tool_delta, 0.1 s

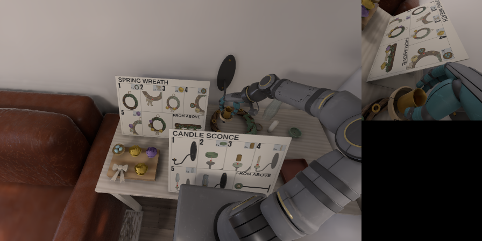R 202 583 464, 0 100 0, -81 0 58, 38, tips 13 14 105, 18 65 106, 4 65 106. Base. Camera 777, 0 82 58, 100 0 0

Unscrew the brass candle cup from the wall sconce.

R500499500500500560500t500500500m500500500 B500500500
